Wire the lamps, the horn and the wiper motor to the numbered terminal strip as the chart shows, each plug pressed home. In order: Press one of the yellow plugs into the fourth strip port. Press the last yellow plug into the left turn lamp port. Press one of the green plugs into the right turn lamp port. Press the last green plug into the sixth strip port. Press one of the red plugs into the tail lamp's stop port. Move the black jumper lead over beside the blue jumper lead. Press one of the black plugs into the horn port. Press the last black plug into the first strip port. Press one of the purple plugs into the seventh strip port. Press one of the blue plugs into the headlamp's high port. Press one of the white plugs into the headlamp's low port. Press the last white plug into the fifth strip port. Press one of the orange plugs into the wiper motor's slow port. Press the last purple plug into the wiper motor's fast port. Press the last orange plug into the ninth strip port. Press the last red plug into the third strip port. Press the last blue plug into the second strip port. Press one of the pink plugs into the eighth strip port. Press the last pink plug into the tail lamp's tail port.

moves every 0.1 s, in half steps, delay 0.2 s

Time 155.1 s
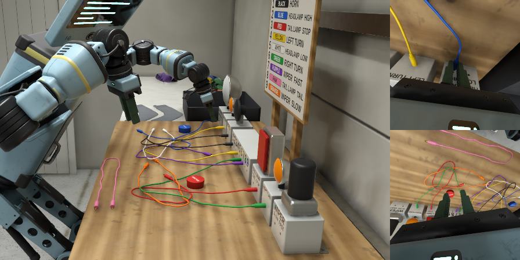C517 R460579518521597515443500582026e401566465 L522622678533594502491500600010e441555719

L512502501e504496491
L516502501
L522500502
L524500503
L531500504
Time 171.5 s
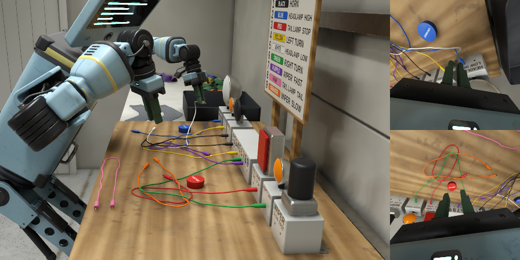C517 R475579520521597515442500582026e416566466 L508602681527594478564500577010e432549740

L507500505500484500500
L511500508500470500500e504508500
L517502511501454502500e511504495
L522508513500442500500e514494488
L523514515500436500500e518486482
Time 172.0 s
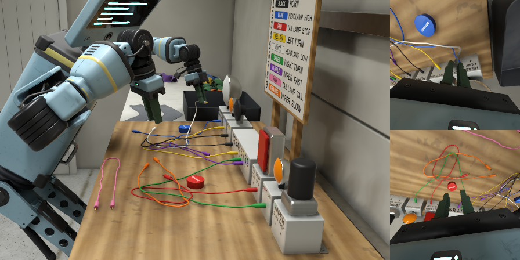C517 R475579520521597515442500582026e416566466 L510603682530594483549500587010e433549740

L521522514500440500500e519488481
L520524512500448500500e521492480
L514524511500462500500
L508518507500476500500
L504510503500488500500
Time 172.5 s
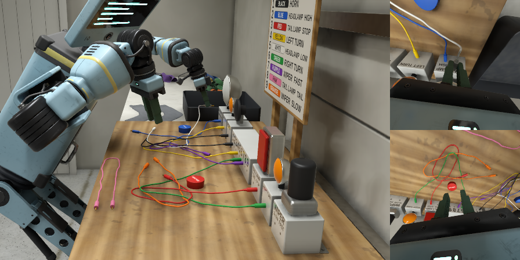C517 R475579520521597515442500582026e416566466 L516608686534594501498500600010e438547736

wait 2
L500500500
hold
L500502500
L502508499
L503518501500498500500
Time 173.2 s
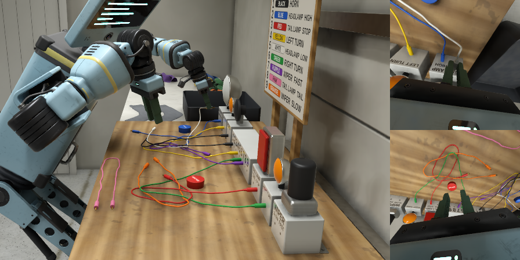C517 R475579520521597515442500582026e416566466 L517609686534594503491500600010e439547735

L504530500
L507538501
L509540500
L507538501
L504528500e505504497
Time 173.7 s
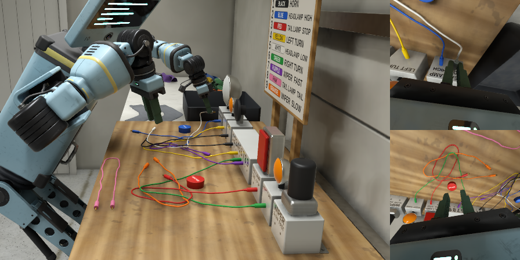C517 R475579520521597515442500582026e416566466 L518615686534594504490500599010e441550734

L503516501
L501506502
hold
L500500500
hold
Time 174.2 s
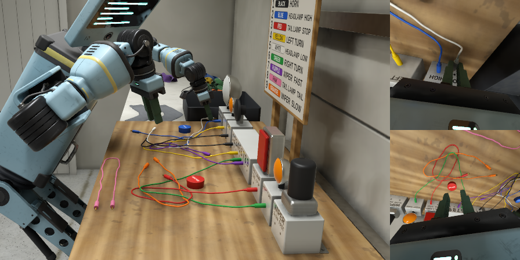C517 R475579520521597515442500582026e416566466 L519622687534594504490500599010e443552734

hold
hold
hold
L506498508
L514496515
L515498512
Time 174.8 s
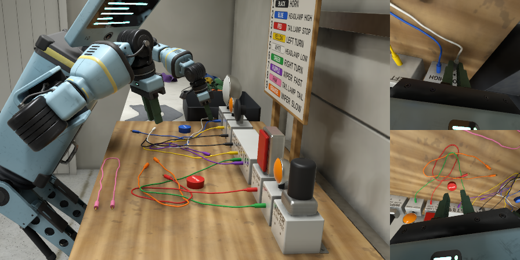C517 R475579520521597515442500582026e416566466 L519622687534594504490500599010e443552734

L512504505
L510504502
L512502501
L513500500
L517502503
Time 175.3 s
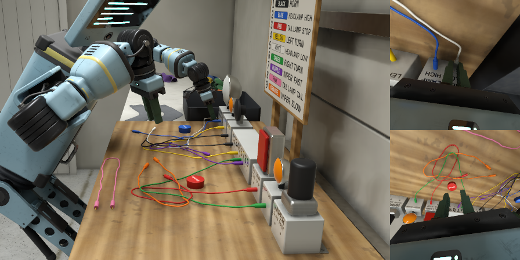C517 R475579520521597515442500582026e416566466 L522622689534594503490500599010e444553733

L521502502
L524502503
L529502503
L529502503
L529502503
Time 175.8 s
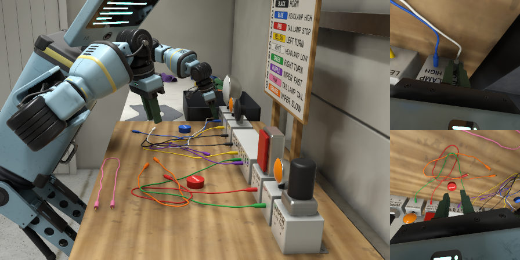C517 R475579520521597515442500582026e416566466 L525622689533594503490500599010e446553731

hold
hold
hold
L510500502
L498500501
